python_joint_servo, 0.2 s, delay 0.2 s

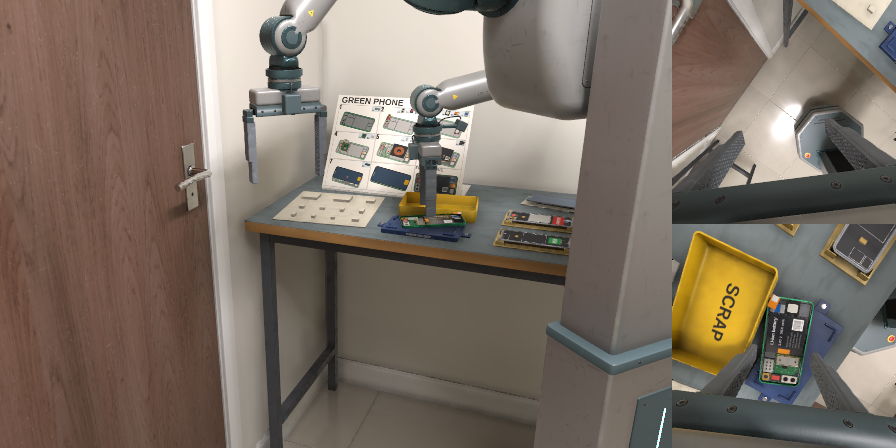R joints 65 22 -95 89 -112 79 4, 576 -88 59, -3 -4 -100, -91 41 1, 85. L joints 114 -24 142 126 -84 -44 -95, 464 319 218, 0 0 -100, 0 -100 0, 128. Torso joints 909. Base. Camera -648 723 534, 86 -39 -34, -42 -91 0
right.servo_j([1.142, 0.389, -1.649, 1.549, -1.961, 1.380, 0.071])
right.gripper.move(0.085)
left.servo_j([1.989, -0.412, 2.479, 2.207, -1.469, -0.767, -1.657])
left.gripper.move(0.128)
torso.move(0.909)
base.move(0.000, 0.000, 0.000)

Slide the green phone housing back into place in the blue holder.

right.servo_j([1.126, 0.385, -1.652, 1.520, -1.962, 1.361, 0.050])
